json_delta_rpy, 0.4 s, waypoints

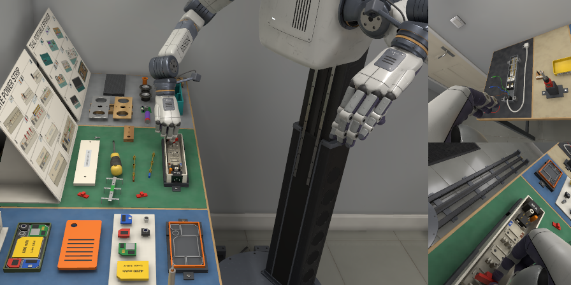R 291 -268 44, -5 -13 -99, 37 92 -14, 0, tips 15 39 123, 16 55 125, 7 44 67, -10 42 60, -21 40 55. L 428 455 466, 0 0 -100, -100 0 0, 96, tips 15 12 123, 21 -106 124, 4 -106 125, -13 -107 122, -28 -104 102. Base. Camera 1131 881 846, -58 -65 -49, -78 62 10

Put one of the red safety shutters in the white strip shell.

{"right": {"position": {"x": 0.0, "y": 0.1, "z": 21.9}, "thumb": {"thumb_x": 0.1, "thumb_y": 3.0, "thumb_z": -1.0}, "index": {"index_x": 0.0, "index_y": -1.5, "index_z": 0.0}, "middle": {"middle_x": 0.0, "middle_y": -0.1, "middle_z": 0.5}, "ring": {"ring_x": -0.1, "ring_y": 0.2, "ring_z": -0.3}, "little": {"little_x": 0.3, "little_y": 0.1, "little_z": 0.2}}, "base": {"forward": 0.0, "left": 0.1, "turn_left": 0.0}}
